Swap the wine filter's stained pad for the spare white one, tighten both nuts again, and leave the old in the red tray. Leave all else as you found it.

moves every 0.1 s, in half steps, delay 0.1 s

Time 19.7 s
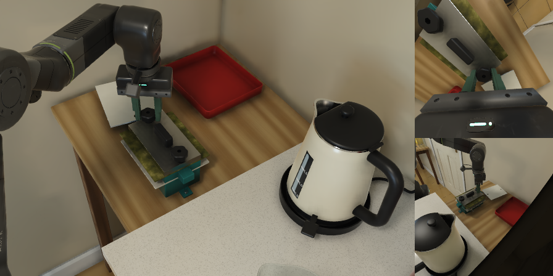C547 R478685437500600500402500481033e439595358

R500496494500382500500
R500496494500382500500
R500496494500380500500
R500496494500380500500
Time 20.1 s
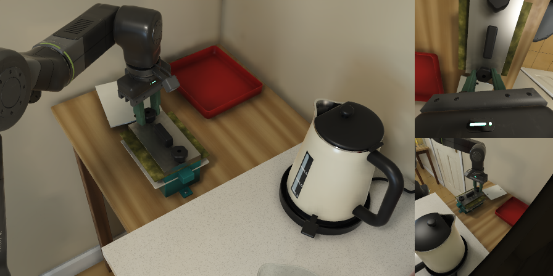C547 R478685437500600501453500412033e439595358

R498496496500382500500
R498496496500382500500
R498496496500382500500
R498496496500382500500
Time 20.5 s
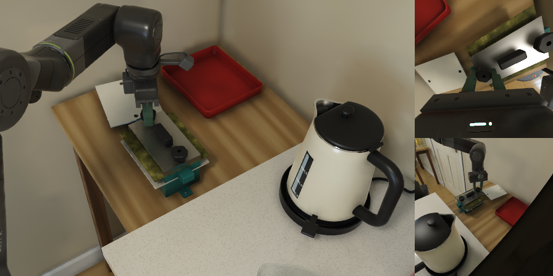C547 R478685437500600500538500408033e439595358

R498496496500388500510
R500496497500430500500
R500496497500474500500
hold
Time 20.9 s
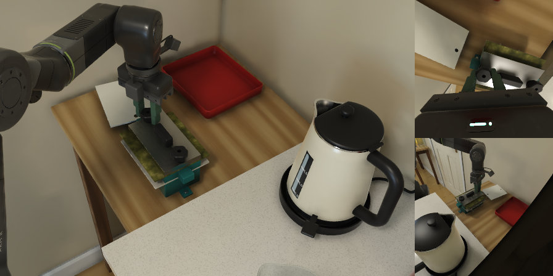C547 R478685437500600500586500449041e439595358

R498498496500508500500
R497500497500550500500
R499498499500594500500
R499498499500614500500
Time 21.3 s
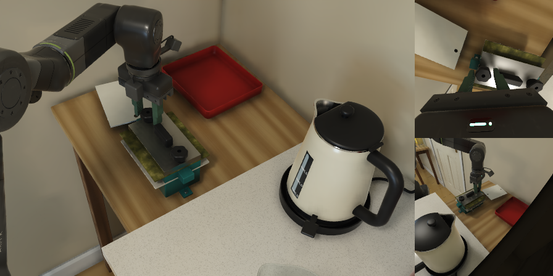C547 R478684436500600500570500429043e439595358

R500498497500616500500
R498498496500616500500
R498498496500618500500
R499498499500618500500
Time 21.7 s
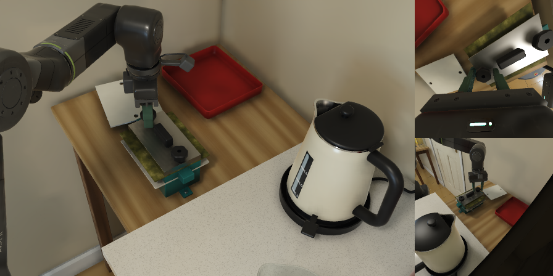C547 R478684436500600500491500400043e439595358

R499498499500618500500
R499498499500618500500
R497498497500618500500
R498498496500616500500
